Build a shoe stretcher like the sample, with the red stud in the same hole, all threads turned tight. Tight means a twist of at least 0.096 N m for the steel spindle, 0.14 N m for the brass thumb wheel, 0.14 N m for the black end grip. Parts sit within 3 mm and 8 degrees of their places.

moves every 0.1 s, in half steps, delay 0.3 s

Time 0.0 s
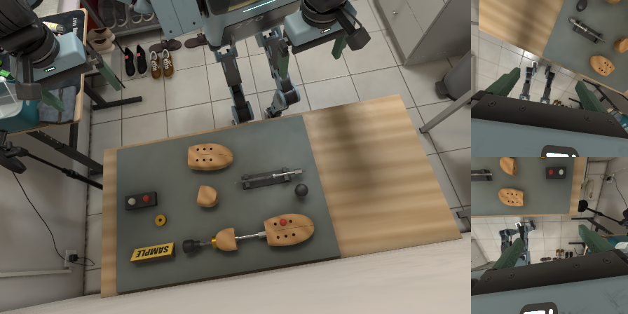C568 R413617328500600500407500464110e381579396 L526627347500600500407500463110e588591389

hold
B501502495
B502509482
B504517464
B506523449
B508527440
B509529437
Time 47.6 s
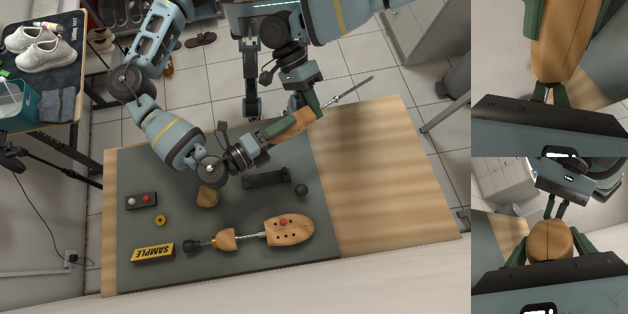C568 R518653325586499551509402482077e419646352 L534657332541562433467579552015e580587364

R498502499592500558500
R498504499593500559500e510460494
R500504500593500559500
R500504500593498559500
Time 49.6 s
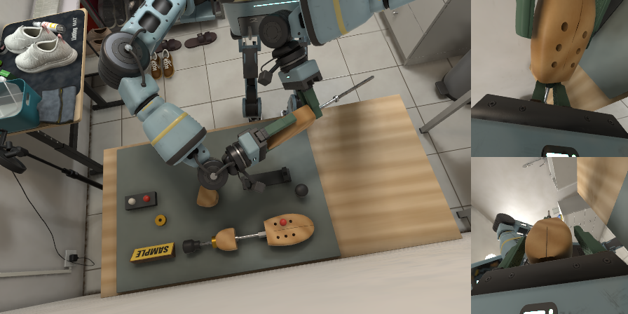C568 R518653324586499550497600506093e427619349 L534657332541562433469579553015e579587364

R502500501424500455500
R500500500409498445500e483530503
R500500500406498443500
R500498500406500443500
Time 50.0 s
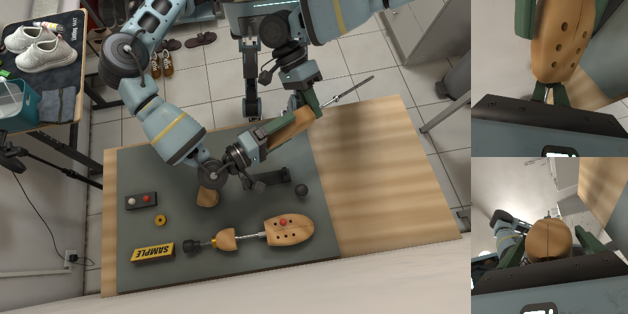C568 R518653324586500550505600493096e426620349 L534657332541562433469579553015e579587364

R500498500406500443500e485532503
R500500500407500444500
R502500501406500443500
R500502500406500443500e492532503
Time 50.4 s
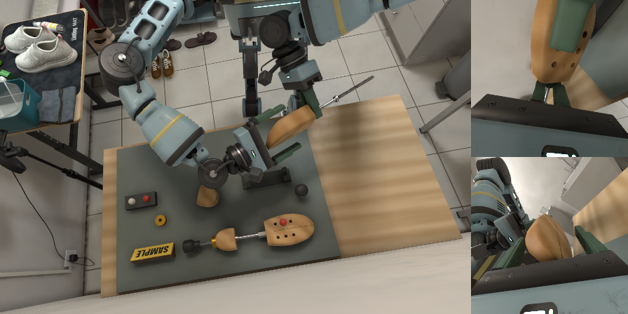C568 R518653324586500551540561432096e422627350 L534657332541562433469579553015e580587364

R500500500406498443500
R502498501406498443500
R500500500407500444500
R500500500407500444500e495528504
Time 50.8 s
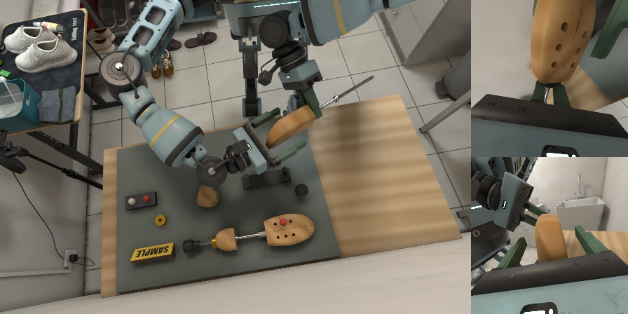C568 R518653324586500550550482415096e420635351 L534657332541562433469579553015e579587364

R499500502406500443500
R502498501406500443500
R500500500406500443500
R500500500407498444500
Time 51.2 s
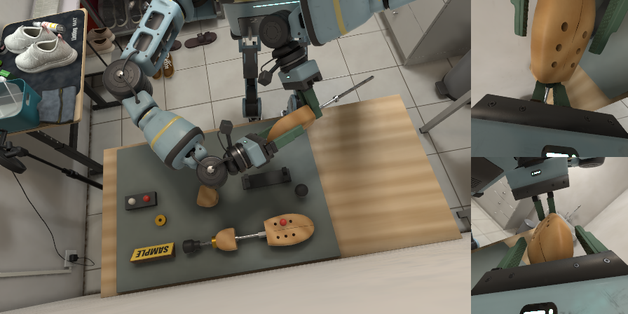C568 R518653324586500551531421447096e419642352 L534657332541562433469579553015e579587364

R500500500407498444500e504530505
R502500501407500444500
R502498501406500443500
R500500500406498443500
